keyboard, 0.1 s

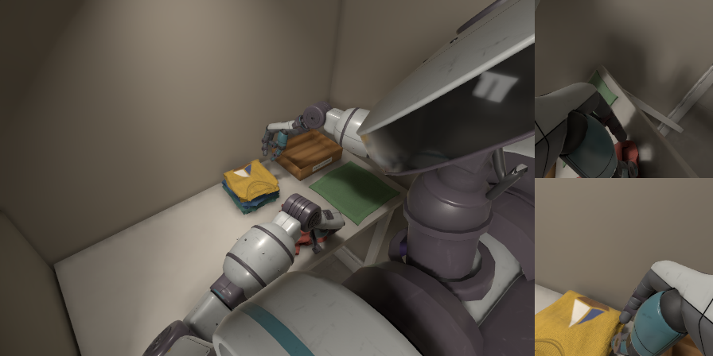R -3 793 991, -34 91 -23, -66 -6 75, 7, tips 21 38 154, 23 78 155, 9 54 93. L 168 885 672, -11 96 25, -89 1 -45, 18, tips 21 -31 153, 23 -85 155, 9 -54 93. Base. Camera 1701, -1 68 73, 100 2 0

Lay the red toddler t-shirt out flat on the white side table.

L> a1 f3 w1
